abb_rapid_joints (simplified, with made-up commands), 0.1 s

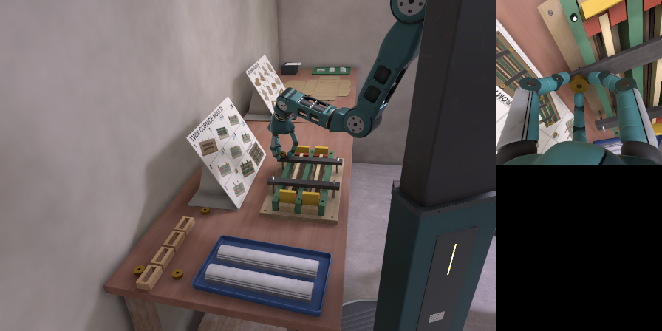R joints -35 14 88 -19 -67 -149, 457 226 90, -1 0 -100, -99 -11 1, 34, tips 0 -26 152, 22 12 152, -22 12 152. Torso joints 829. Base. Camera -705 604 701, 86 -18 -47, -24 -97 -8
MoveAbsJ [-35.2,13.6,88.5,-19.4,-67.4,-149.4], v10, fine, tool0;
g_MoveTo 33.9;
Set_thumb [0.0,-26.0,152.2];
Set_index [21.6,12.5,151.8];
Set_middle [-21.6,12.4,152.0];
Set_torso [829.4];
Set_base [0.0,0.0,0.0];

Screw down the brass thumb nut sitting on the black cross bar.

MoveAbsJ [-32.3,12.4,90.1,-6.9,-63.1,-169.2], v500, fine, tool0;
g_MoveTo 36.6;
Set_thumb [0.0,-26.7,152.0];
Set_index [22.8,13.0,151.5];
Set_middle [-22.9,13.1,151.8];
